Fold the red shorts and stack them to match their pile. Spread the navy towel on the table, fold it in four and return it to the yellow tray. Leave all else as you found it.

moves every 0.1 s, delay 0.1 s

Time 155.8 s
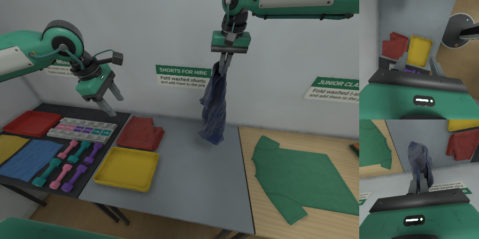C543 R541565386502599515401500515006e597502302 L450581352521597512489515402060e358542299 E509543

hold
hold
hold
hold
hold
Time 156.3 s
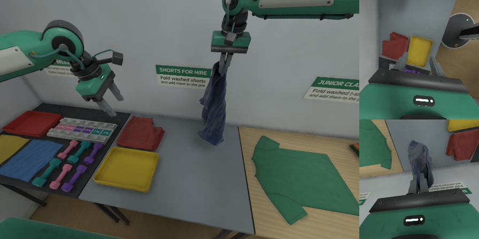C543 R541565386502599515401500515006e597502302 L450581352521597512489515402060e358542299 E509543

hold
hold
hold
hold
hold
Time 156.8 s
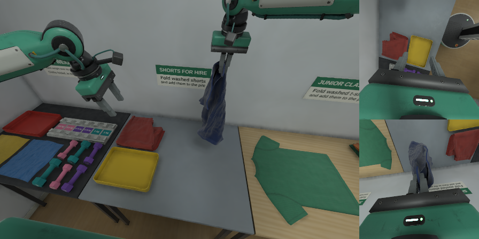C543 R541565386502599515401500515006e597502302 L450581352521597512489515402060e358542299 E509543

hold
hold
hold
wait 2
L505500500501498499500
L510501501502496498500
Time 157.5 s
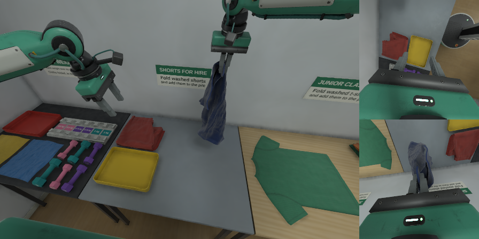C543 R541565386502599515401500515006e597502302 L450581352521597512489515402060e358542299 E509543

L513501501502496497500
L513502502502495497500
L514502503502494497500
L515502503502494496497
L517503503503493496500
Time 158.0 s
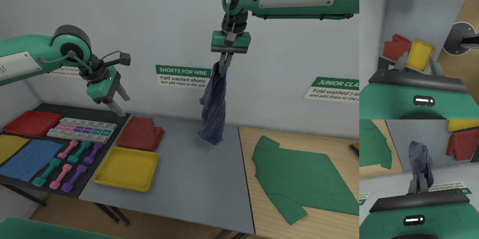C543 R541565386502599515401500515006e597502302 L456582354525595518500519402060e360541302 E509543

L518503503503493496500
L519503503504492495500
L520503504504492495500
L521504504504492495500
L521504504503491494500e510496511
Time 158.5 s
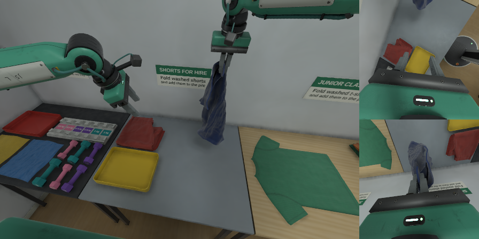C543 R541565386502599515401500515006e597502302 L466585357530591528515524404057e363541306 E509543

L522505504503490494497
L523504504504490494500
L524505503505491494500
L523505503504490494500
L524505503504490494500
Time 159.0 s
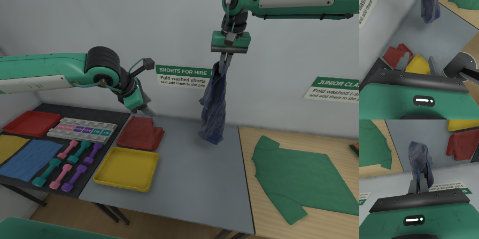C543 R541565386502599515401500515006e597502302 L478588359534586539535527410054e368540312 E509543

L524505503504490494500
L525505503505489494497
L525505503505489493500e522499519
L524505503504489493500
L524505503504489493500
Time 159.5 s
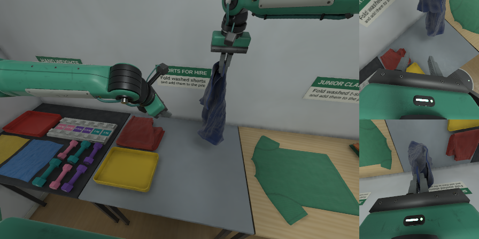C543 R541565386502599515401500515006e597502302 L490591362534578552555528421051e378540322 E509543

L524505503506490493500
L524505503507490492500
L523504502508490489497
L523504502510491488500e522516516
L523503502510492488500
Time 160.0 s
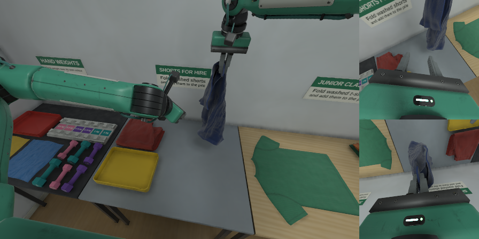C543 R541565386502599515401500515006e597502302 L502594364535565567573526437048e390544332 E509543

L522503501510492488500
L521503501510492488500
L520503501509492488500
L520503501509492489500e528514513
L520503499508493490500e539481511
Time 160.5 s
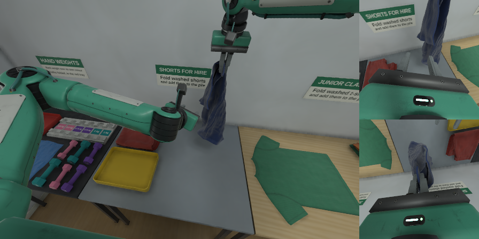C543 R541565386502599515401500515006e597502302 L513596365536547581585519451048e403555339 E509543

Re496501503 L519502497507494491500e552437506
L516501499507494492500e562420499
L513500500507494492500e561436494
L512501499506494492497e555462493
L511502500505495492500e546481495
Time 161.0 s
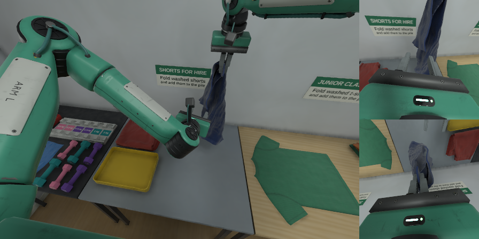C543 R541565385502599515401500515006e596501302 L522598366532527591593509465048e431529341 E509543

L510502500505495493500e537495498
L509502499505495494500e531501499
L508502498504496495500e526504499
L506500498503497496500e516503500
hold
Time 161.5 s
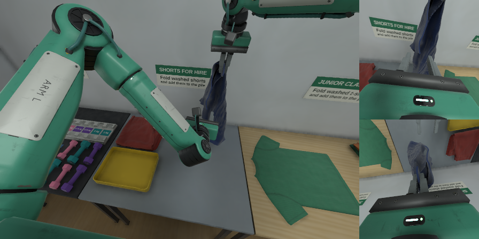C543 R541565386502599515401500515006e596501301 L527599366527516595596501472045e451525339 E509543

hold
hold
hold
hold
hold
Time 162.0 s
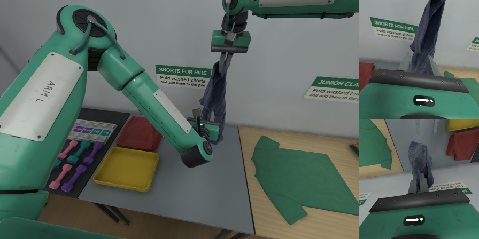C543 R541565386502599515401500515006e597501301 L528599366526515595596500473045e452525339 E509543

L499499499
hold
hold
hold
hold
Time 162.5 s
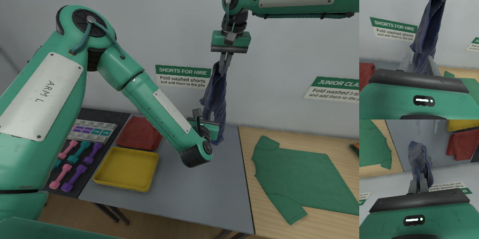C543 R541565386502599515401500515006e596501302 L528599366526515595596500473045e452525339 E509543

hold
hold
L499499498
hold
hold
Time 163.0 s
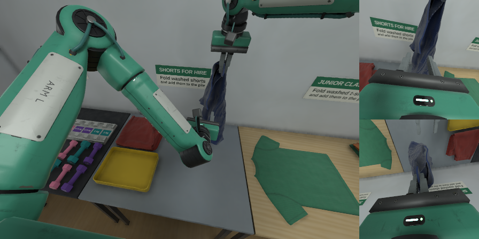C543 R541565386502599515401500515006e596501301 L528599366526515595596500473045e452525339 E509543

hold
hold
hold
hold
hold
hold
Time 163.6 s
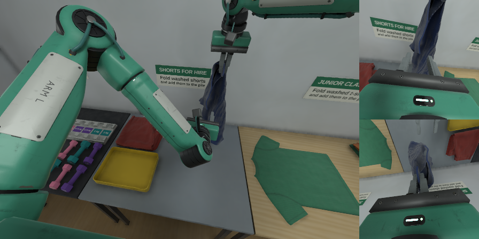C543 R541565386502599515401500515006e596501301 L528599366526515595596500473045e452525339 E509543

hold
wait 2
L500500502
L501500506e500500500
L502500509e501498499
L503500511e502498499
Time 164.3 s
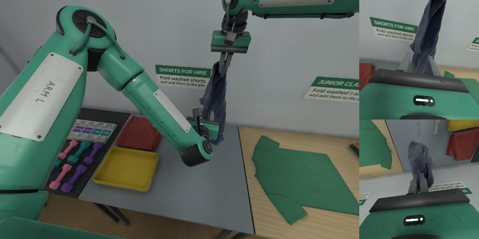C543 R541565386502599515401500515006e597501302 L528599368526515595596500474045e452525340 E509543

L503501513e503499499
L503501514e503499499
L503501514e502499499
L503501515500500500497e502500500
L503501515e503500500
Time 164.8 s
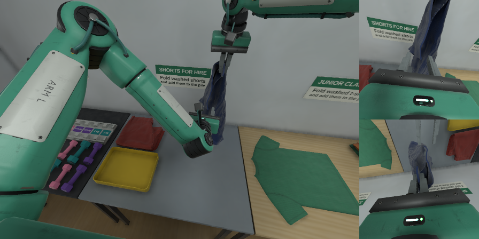C543 R541565385502599515401500515006e596501301 L530600375526515595596500474045e454524339 E509543

L503501514e503500500
L504501513e504501500
L503501512e503501500
L502501509e502501500
L501500507e501501500
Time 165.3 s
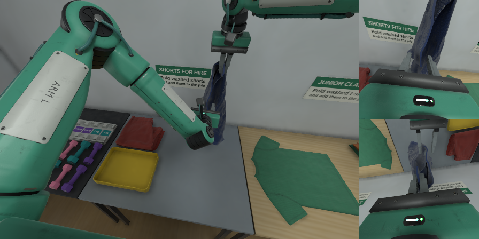C543 R541565385502599515401500515006e596502301 L532601383526515595596500474042e456524338 E509543

hold
L500499500
hold
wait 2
L499499499500500500488
hold
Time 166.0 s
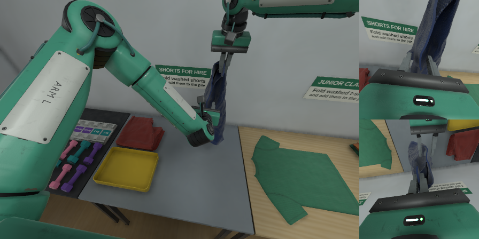C543 R541565385502599515401500515006e596501301 L533601385526515595596500474042e456523338 E509543

hold
hold
L499498499500500500488
hold
hold
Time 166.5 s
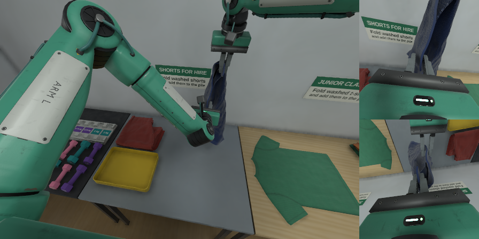C543 R541565385502599515401500515006e596501301 L533601385526515595596500474020e456523338 E509543

L499499498500500500491
hold
L500499499500500500497
L500499499
L499499498500500500504
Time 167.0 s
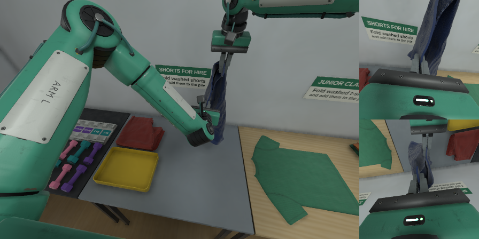C543 R541565385502599515401500515006e596501301 L532601385526515595596500474003e456523338 E509543

L499499498500500500495
hold
hold
hold
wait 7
R500500499499498500500 L497499499500501502500
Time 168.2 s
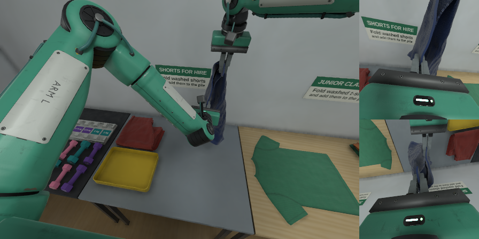C543 R541565385502599515401500515006e596501301 L532601385526515595596500474003e456523338 E509543

R501500500499496500500 L495498499498502504500
R502500500500495499500 L494497500497502505500
R502500500500494499500 L493497500497502505500
R502501500499493499500 L493497499497502506500
R503501500499493499500 L493496500497503507500
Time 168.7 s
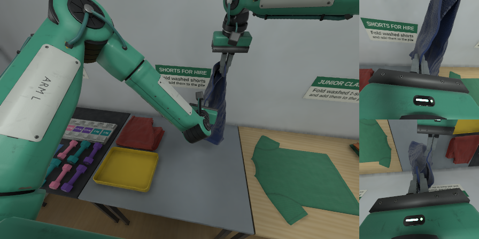C543 R542565386502599514400501506006e597503302 L530601386528521594595506470003e453520337 E509543

R503502500499492499500 L492496501496503508500
R503502501499491499490 L491496501496503509500e488491497
R503501501499491499500 L491496500496503509500e482497500
R503501501500490499500 L491496501496503509500e477501502
R503503501499489499500 L490496501495504510500e477502501
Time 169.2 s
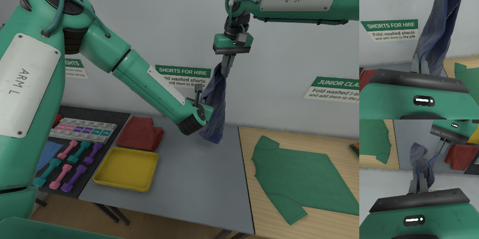C543 R544567387502599512400503493005e598505304 L526599387529531591592517465003e446514335 E509543

R504503500499489499500 L491495501495504510500e478500500
R504503500499489499500 L491495501495504510500e479500500
R504503500499488499500 L491495501495504511500e481501499
R504503501499488499500 L491495501495504511500e483500499
R504504501499488499500 L491495501495504511500e485500498
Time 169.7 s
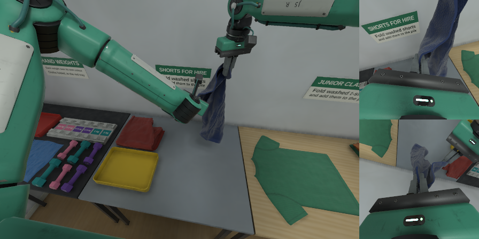C543 R546569388501599510404504473005e600508305 L522598388527544585585530457003e435514335 E509543

R504504501499487499500 L491495501494504512500e486499498
R505505500499487499500 L492495501494505512500e488500498
R505504501499487499500 L493494501496506511500e487501499
R505504501499486500500 L494494500497508510500e485504500
R504504501500485501500 L494494501498509509500e484506501
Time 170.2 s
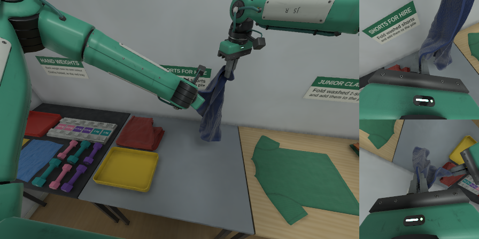C543 R549572389501600508413505451005e602512306 L518595389524558578573542447003e427513333 E509543

R503505500500485501500 L494493503499510508500e487502499
R503506500500485501500 L495493503499510508500e488502498
R504506500500485501500 L495494502499510509500e489504499
R504505500501485502500 L496494503499510509500e492502499
R503505500500486502500 L497493504499510508500e497495497
